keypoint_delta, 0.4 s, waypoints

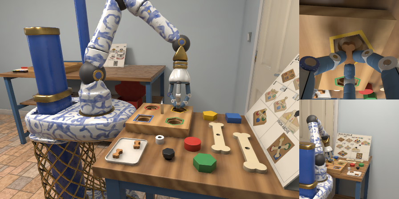R 115 274 762, -6 97 -26, 74 -13 -66, 12, tips 0 -13 147, 13 7 147, -12 7 147. Base. Camera 336, -1 31 95, 100 2 0

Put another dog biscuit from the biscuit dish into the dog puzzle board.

R500516501510499491492502506t500504498i495497498m505497497 B500500500
